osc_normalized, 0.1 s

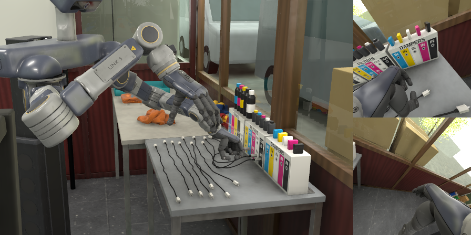R 520 -212 395, 0 0 -100, 100 0 0, 96, tips 15 -12 123, 21 106 124, 4 106 125, -13 107 122, -28 104 102. L 531 315 92, 17 -21 -96, -76 -65 0, 6, tips 18 -32 106, 18 -62 107, 6 -43 75, -10 -40 66, -21 -39 60. Base. Camera 796 -1157 692, -31 91 -28, 95 32 0

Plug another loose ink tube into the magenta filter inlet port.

[0.000, 0.000, 0.000, 0.000, 0.000, 0.000, -1.00, 0.000, 0.000, 0.000, 0.000, 0.000, 0.000, 0.000, 0.000, 0.000, 0.000, 0.000, 0.000, 0.000, 0.000, 0.000, -0.011, 0.019, -0.101, -0.045, -0.026, 0.017, 0.87, 0.000, 0.000, 0.000, 0.000, 0.000, 0.000, 0.000, 0.000, 0.000, 0.000, 0.000, 0.000, 0.000, 0.000, 0.000, 0.000, 0.000, 0.000]
